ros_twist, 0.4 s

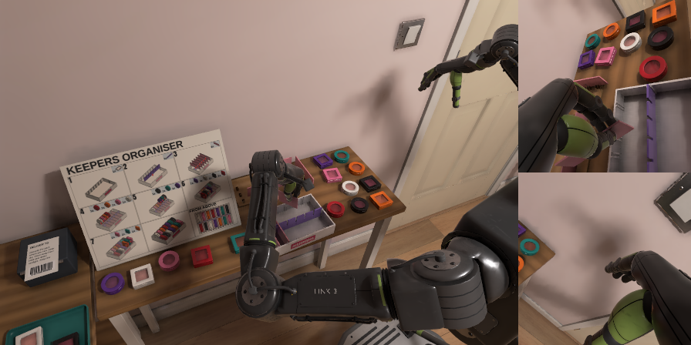R 450 -333 1077, 0 0 -100, 100 0 0, 96, tips 15 -12 123, 21 106 124, 4 106 125, -13 107 122, -28 104 102. L 495 175 886, 0 0 -100, -38 93 0, 0, tips 15 -40 124, 24 -54 125, 6 -54 125, -10 -43 56, -22 -42 51. Base. Camera -24 613 1621, 61 -39 -69, -54 -84 -1

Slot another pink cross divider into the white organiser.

right_twist: {linear: {x: 0.000, y: 0.000, z: 0.000}, angular: {x: 0.00, y: 0.00, z: 0.00}}
right_gripper: {position: 0.096}
right_thumb: {thumb_x: 0.000, thumb_y: 0.000, thumb_z: 0.000}
right_index: {index_x: 0.000, index_y: 0.000, index_z: 0.000}
right_middle: {middle_x: 0.000, middle_y: 0.000, middle_z: 0.000}
right_ring: {ring_x: 0.000, ring_y: 0.000, ring_z: 0.000}
right_little: {little_x: 0.000, little_y: 0.000, little_z: 0.000}
left_twist: {linear: {x: -0.094, y: 0.052, z: 0.002}, angular: {x: 0.00, y: 0.02, z: -0.69}}
left_gripper: {position: 0.000}
left_thumb: {thumb_x: 0.000, thumb_y: 0.000, thumb_z: 0.000}
left_index: {index_x: 0.000, index_y: 0.000, index_z: 0.000}
left_middle: {middle_x: 0.000, middle_y: 0.000, middle_z: 0.000}
left_ring: {ring_x: 0.000, ring_y: 0.000, ring_z: 0.000}
left_little: {little_x: 0.000, little_y: 0.000, little_z: 0.000}
cmd_vel: {linear: {x: 0.000, y: 0.000}, angular: {z: 0.000}}
